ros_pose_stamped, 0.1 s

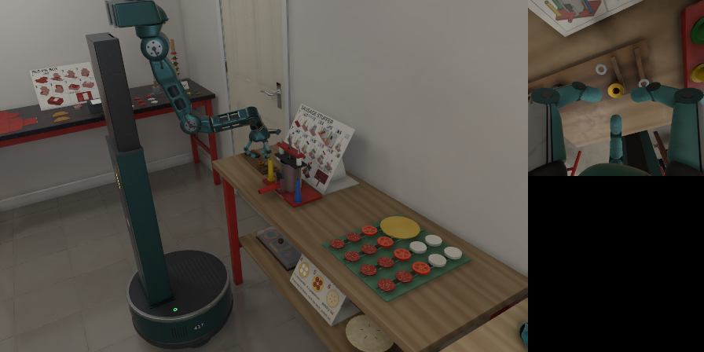R 472 -88 60, 0 0 -100, -79 -62 0, 46, tips 0 -31 137, 27 16 136, -27 16 137. Base. Camera -345 -1714 906, 40 79 -46, 88 -48 -5
pose: {position: {x: 0.4723, y: -0.0883, z: 0.0601}, orientation: {x: 0.899, y: -0.438, z: 0.001, w: 0.002}}
gripper: {position: 0.0464}
thumb: {thumb_x: 0.0000, thumb_y: -0.0315, thumb_z: 0.1365}
index: {index_x: 0.0274, index_y: 0.0158, index_z: 0.1361}
middle: {middle_x: -0.0271, middle_y: 0.0157, middle_z: 0.1367}
base: {forward: 0.0000, left: 0.0000, turn_left: 0.000}

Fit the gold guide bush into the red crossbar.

pose: {position: {x: 0.4720, y: -0.0884, z: 0.0546}, orientation: {x: 0.900, y: -0.436, z: -0.001, w: -0.001}}
gripper: {position: 0.0468}
thumb: {thumb_x: 0.0000, thumb_y: -0.0308, thumb_z: 0.1373}
index: {index_x: 0.0280, index_y: 0.0156, index_z: 0.1366}
middle: {middle_x: -0.0272, middle_y: 0.0159, middle_z: 0.1362}
